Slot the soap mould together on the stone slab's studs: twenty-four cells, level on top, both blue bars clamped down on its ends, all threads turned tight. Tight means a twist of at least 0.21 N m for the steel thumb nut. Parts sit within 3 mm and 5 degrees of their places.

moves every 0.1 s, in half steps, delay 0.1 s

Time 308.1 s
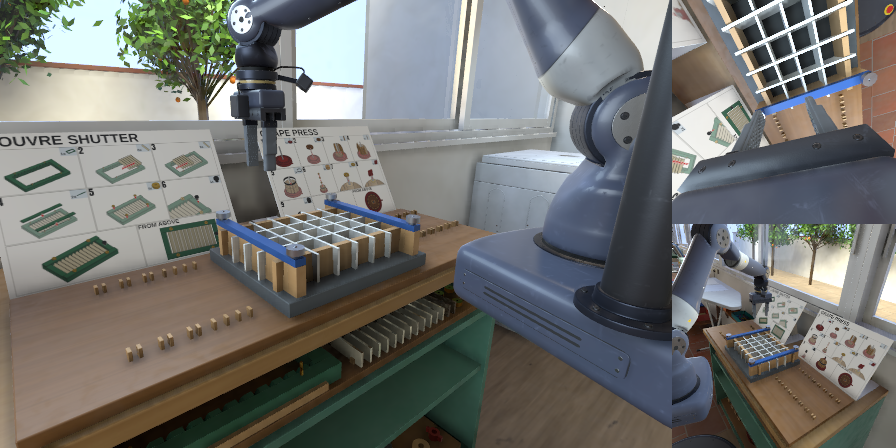C518 R466524420500600500560500420060e539431392

hold
hold
hold
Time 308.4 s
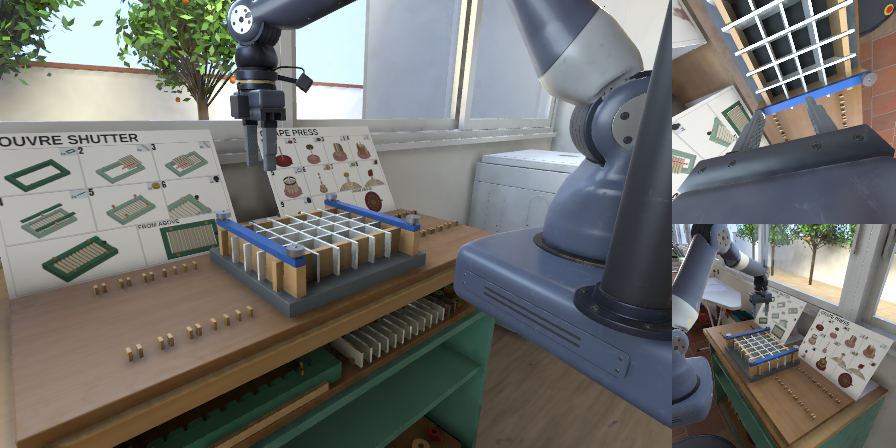C518 R466524420500600500560500420060e539431392

done
